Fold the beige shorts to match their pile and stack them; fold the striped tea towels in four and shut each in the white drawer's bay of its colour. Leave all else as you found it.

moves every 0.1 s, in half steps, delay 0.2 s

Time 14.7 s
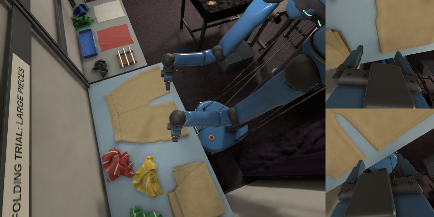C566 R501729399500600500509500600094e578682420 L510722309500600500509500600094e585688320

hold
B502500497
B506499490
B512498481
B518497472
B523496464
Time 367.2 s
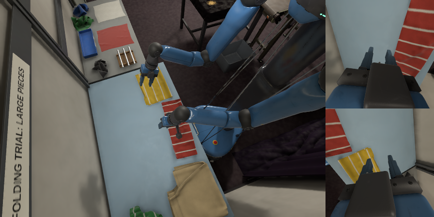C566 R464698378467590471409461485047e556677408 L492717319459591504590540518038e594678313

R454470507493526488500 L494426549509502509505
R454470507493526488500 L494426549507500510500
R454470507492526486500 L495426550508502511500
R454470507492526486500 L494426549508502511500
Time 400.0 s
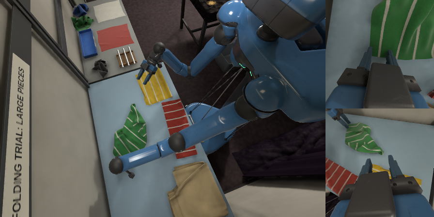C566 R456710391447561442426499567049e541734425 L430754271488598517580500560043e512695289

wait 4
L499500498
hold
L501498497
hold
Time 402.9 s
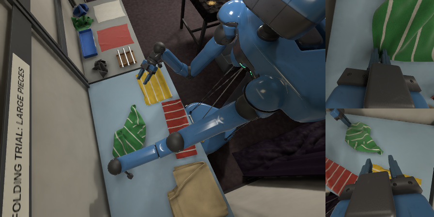C566 R456710392447561442426499567049e541734425 L427755270487598516580500560012e509689288

hold
hold
hold
L502508499500500500494
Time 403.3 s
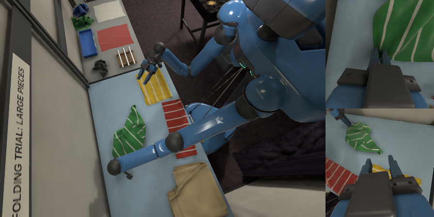C566 R456710392447561442426499567049e541734425 L427755270487598516580500560012e508687288

L502508499500500500494
L500508500500500500494
hold
hold
hold
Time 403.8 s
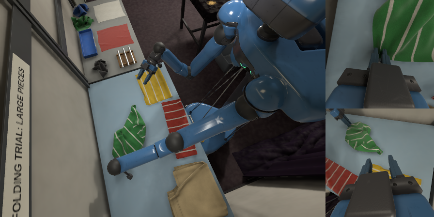C566 R456710392447561442426499567049e541734425 L427755270487598516580500560012e508688288

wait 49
L500500500
hold
L500502500500500500495
hold
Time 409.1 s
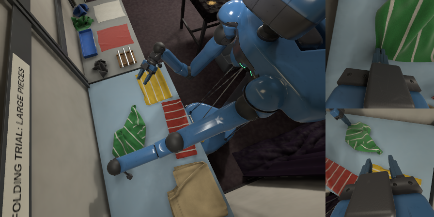C566 R456710391447561442426499567049e541734425 L426755270487598516580500560003e508688288

hold
L500502500500500500510
L500502500500500500506
hold
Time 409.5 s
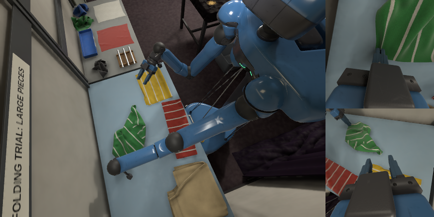C566 R456710391447561442426499567049e541734425 L426755270487598516580501560002e508688288

hold
hold
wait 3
L500500500500500500495
hold
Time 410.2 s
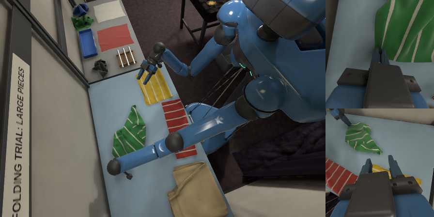C566 R456710391447561442426499567049e541734425 L426755270487598516580501560007e508688288

hold
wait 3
L502500499
L505496497
L508486498502502499500
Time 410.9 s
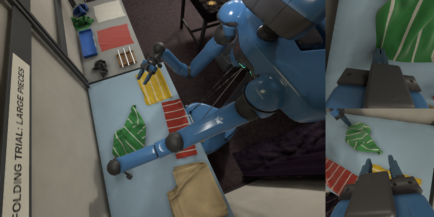C566 R456710391447561442426499567049e541734425 L426755270487598516580501560002e508688288

L507476496
L509466495
L513464495
L516462491503500501500
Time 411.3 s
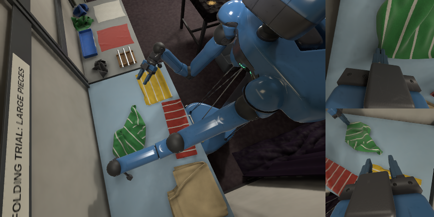C566 R456710391447561442426499567049e541734425 L428752269488598517580500560002e510690288

L521460489505500504500
L528462485505502509500
L533464482504502512500
L538466477505502513500
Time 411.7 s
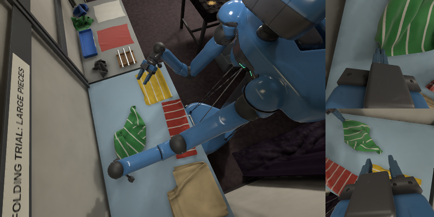C566 R456710391447561442426499567049e541734425 L432743267485597519580501560002e513696287

L540466476506502515500
L540466478504502516500
L539468479502502517500
L538468477501502518500
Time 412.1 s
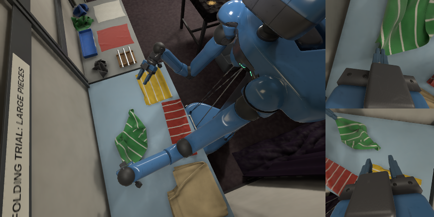C566 R456710391447561442426499567049e541734425 L440735262474594522580508559002e521705284

L539468479499502519500
L537470480496502518500
L535470481495502516500
L534470484492502515500
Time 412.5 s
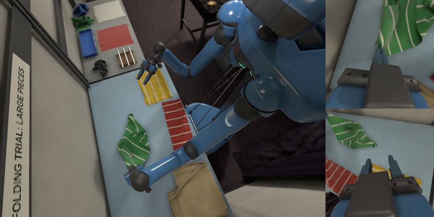C566 R456710391447561442426499567049e541734425 L449728257461590521579520558002e530713282

L534470484490502515500
L535472481487502514500
L535472481487502514500
L533474485487504514500
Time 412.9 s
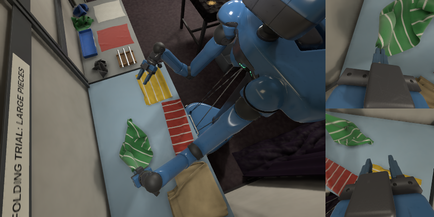C566 R456710391447561442426499567049e541734425 L457721253451586516577534554002e537718282

L533476485489502513500
L527478487491502512500
L522484490491502509500
L516488491495500507500
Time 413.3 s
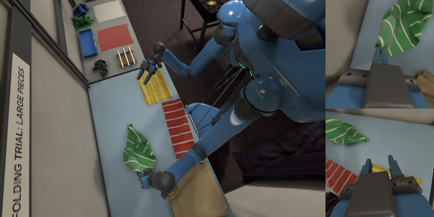C566 R456710391447561442426499567049e541734425 L464716250443582509574546549002e543722282

L511494494496500505500
hold
L500498500
hold
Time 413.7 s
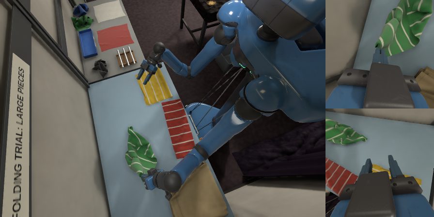C566 R456710391447561442426499567049e541734425 L468714249439579506572552547002e546724282

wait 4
R500498500 L502498499
R500492500e500492500 L502492499e502494499
R500482500e500482500 L500482500e500482500
R502474499e502474499 L500472500e500474500
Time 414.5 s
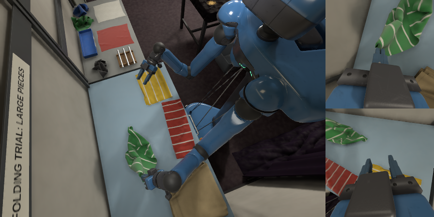C566 R456710391447561442426499567049e541734425 L467714248439579506572552547002e546724282

R503466501e500466500 L501464502e500466500
R501456502e497460499 L501456502e499460498
R500448500e491456500 L500450500e495456496
R500454500e496458500 L500454500e498458496
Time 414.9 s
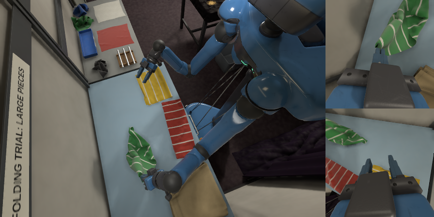C566 R456705391447561442426499567049e541728425 L467708248439579506572552547002e545718282

R500458500e500460500 L500458500e500460500
R500460500e500460500 L502460499e502460499
R502462499e502460499 L502462499e503462501
R502462499e502460499 L501460502e503462501
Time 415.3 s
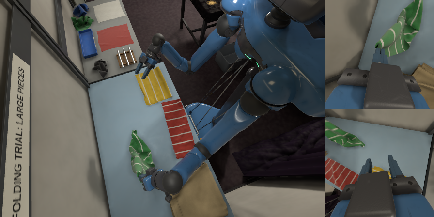C566 R456693391447561442426499567049e540717425 L467696248439579506572552547002e545706281

R500458500e500460500 L501458502e500460500
R501460502e500460500 L500460500e500460500
R501458502e500460500 L500460500e500460500
R500460500e500460500 L500460500e502460499
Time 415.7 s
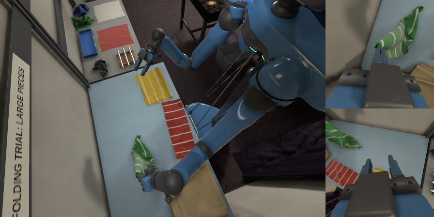C566 R456685391447561442426499567049e540710425 L468688249439579506572552547002e545700281

R500460500e500460500 L500458500e500460500
R500458500e500460500 L500458500e500460500
R500460500e502460499 L500460500e503460501
R500458500e500458500 L502458499e502460499
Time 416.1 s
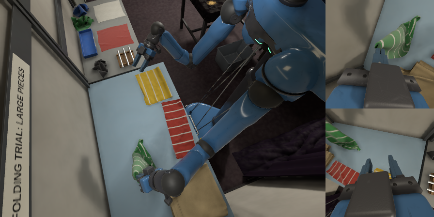C566 R456676391447561442426499567049e540701425 L467680249439579506572552547002e545691281

R502458499e500460500 L503458501e502460499
R502460499e502460499 L501460502e500460500
R500462500e503460501 L500460500e501460502
R501460502e500458500 L500458500e500460500
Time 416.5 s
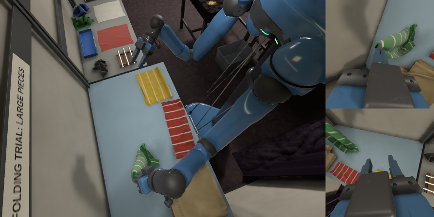C566 R456667391447561442426499567049e540692425 L468670248439579506572552547002e545682281

R501460502e500460500 L500460500e500460500
R500460500e500460500 L500460500e500460500
R500462500e503460501 L500464500e503462501
R500470500e509464500 L500472500e507466505
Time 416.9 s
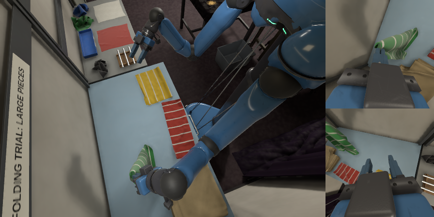C566 R456658391447561442426499567049e540683425 L467661249439579506572552547002e545673281

R502482499e509476500 L503482501e506478503
L503490501
L500496500
R498496501
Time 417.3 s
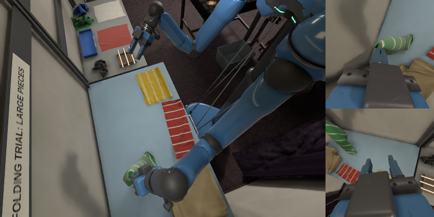C566 R456652391447561442426499567049e541675425 L468655249439579506572552547002e546665282

hold
hold
hold
hold
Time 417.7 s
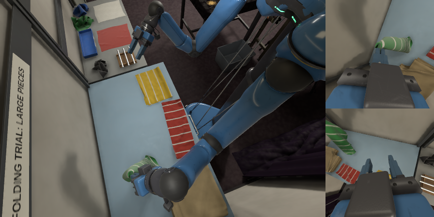C566 R456652391447561442426499567049e541675425 L467655249439579506572552547002e546665282

R502500499 L501496502
R502502499 L500496504498502501500
R504506498498498501500 L500494509496502502500
R504508498 L500494513495502503500
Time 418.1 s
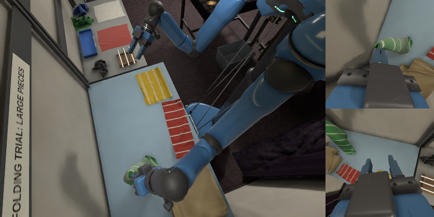C566 R456652391447561442426499567049e541675425 L468655249439579506572552547002e546665282

R505510497498498501500 L498492517493502504500
R506512494498498501503 L498488522491504505500
R508514493496496502500 L500488525489504506500
R508516493496496502500 L499488528488504507500
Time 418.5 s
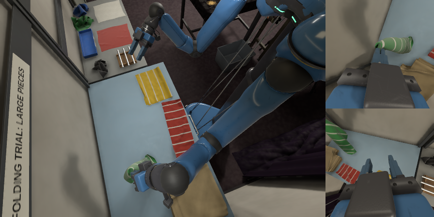C566 R457654391447560440425500566049e543676425 L467654251438578503571555543002e546666284

R508520493496496502500 L497484533487506505500
R509522491496496502500 L498484535485506506500
R509522491496496502500 L498484538485506506500
R510524490497494504500 L498482538484508509500
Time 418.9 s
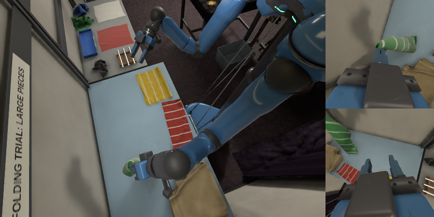C566 R459658389448558437423500564052e548678425 L467651258435576498570561535002e546668288

R510524490497494504500 L498480538484508509500
R510526490495494503500 L497482540483506507500
R510526490495494503500 L498480542481506508500
R510526490496496502500 L498480542481508508500
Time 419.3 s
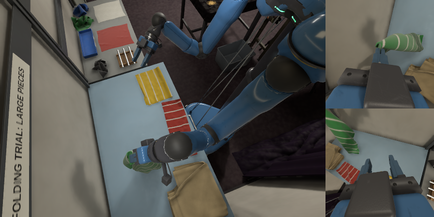C566 R461664386450555433420500560052e555680425 L466647267430571492568570522002e547671295

R512524489496496502500 L497482540482508510500
R512526489495494503503 L497482540484508509500
R510526490495494503500 L497482540483508507500
R510526490496496505500 L497480540481506508500
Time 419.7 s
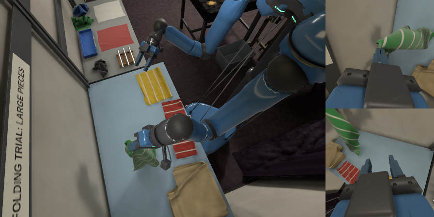C566 R463670384451552430418501557052e561681425 L465643276425565486565576508002e548673301

R510526490496494502500 L497480540482506510500
R510526490496494502500 L498480542482508510500
R510526490495494503500 L498482542483508507500
R512526489495494503500 L497482540483506507500
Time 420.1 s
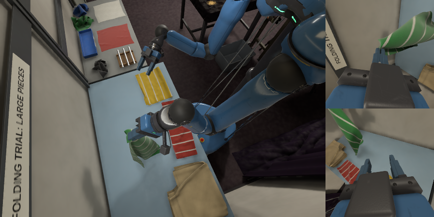C566 R465676382454548426416501553055e565682424 L464638285421558482560580494002e549674307

R510524490497496504500 L498482538481506508500
R510526490496496502500 L498482538482506510500
R510524490495494503500 L499482539484508509500
R510522493 L498482538483508507500
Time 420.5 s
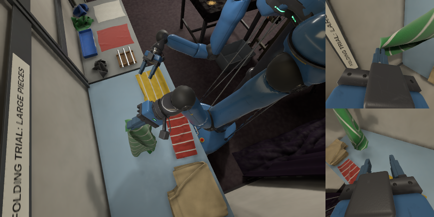C566 R467681380455545423414500551055e569682424 L463635293417552479556581482002e549675311

R510522493496496502500 L497484536485506506500
R509522491496496502500 L496484534486506508500
R507520492496496502500 L497486531486506508500
R507518492496496502500 L499486528487504505500
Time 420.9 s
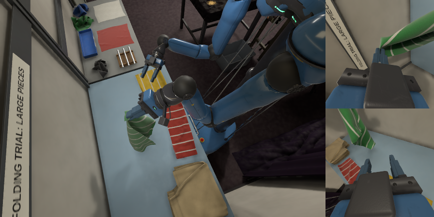C566 R470686378457542420412501547055e572682424 L463631301414545477550581469002e551675316

R508516493496496502500 L500488525489504506500
R508514493 L500488525489504506500
R506514494498498501500 L498490522491504505500
R504512495498496501500 L498490517493504504500
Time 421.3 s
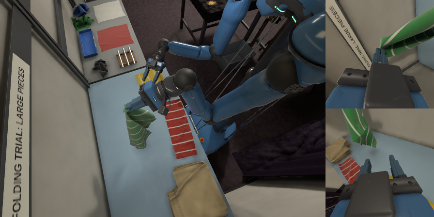C566 R471691376459539418410501544055e574683424 L462628308411539476545579459002e552676319

R504508498 L499494514494504501500
R504506498 L499494512495502503500
R504504498498500501500 L499496507
R502502499 L500498504498500501500
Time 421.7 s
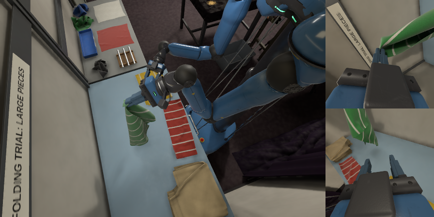C566 R472693375461538416410500543055e574683424 L462627312409535476542578453002e553676321

L501498502
hold
hold
hold
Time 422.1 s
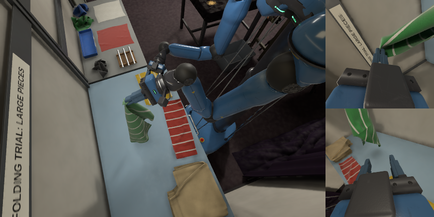C566 R473694375460537416410500543055e575683424 L462626313409534476542577452002e553676322

hold
hold
hold
hold
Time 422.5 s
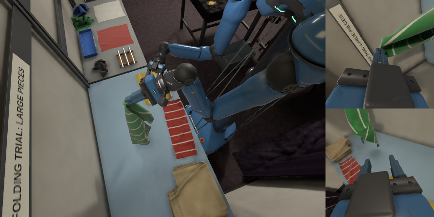C566 R473694375460537416410500543055e575683424 L462626313409534476542577452002e553676322

hold
hold
hold
hold
